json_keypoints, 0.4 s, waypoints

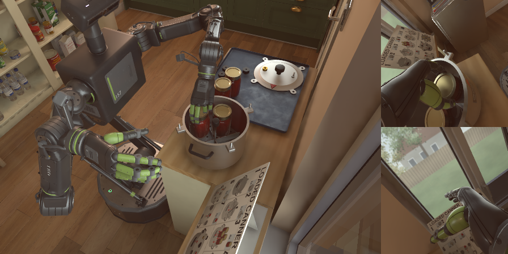R 477 -341 411, 69 68 -25, 72 -66 20, 96, tips 15 -12 123, 21 106 124, 4 106 125, -13 107 122, -28 104 102. L 427 3 164, 1 1 -100, -18 98 1, 64, tips 15 -7 125, 24 -87 126, 6 -85 125, -10 -42 56, -22 -42 51. Base. Camera 737 -608 898, -32 56 -77, 89 45 -4
{"right": {"points": [393.9, -422.9, 441.0, 435.0, -303.0, 399.8, 518.7, -379.9, 423.1], "thumb": [14.9, -12.0, 123.1], "index": [21.1, 105.7, 124.2], "middle": [4.0, 106.3, 125.3], "ring": [-12.5, 106.7, 121.6], "little": [-28.2, 104.4, 102.2]}, "left": {"points": [426.5, 1.9, 284.2, 419.9, 44.2, 164.4, 434.8, -38.8, 164.0], "thumb": [14.8, -6.7, 124.9], "index": [24.0, -86.7, 125.6], "middle": [5.9, -85.3, 125.4], "ring": [-10.1, -41.8, 56.3], "little": [-21.7, -41.5, 51.2]}, "base": [0.0, 0.0, 0.000]}

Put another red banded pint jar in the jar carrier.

{"right": {"points": [393.6, -423.2, 441.1, 434.7, -303.3, 400.0, 518.5, -380.1, 423.2]}, "left": {"points": [426.1, 1.6, 254.7, 420.8, 36.7, 134.9, 433.1, -31.9, 134.5], "thumb": [16.5, -44.7, 117.9], "index": [22.3, -67.9, 124.1], "middle": [5.9, -65.5, 121.2], "ring": [-10.5, -41.4, 56.9], "little": [-21.3, -41.5, 51.2]}}
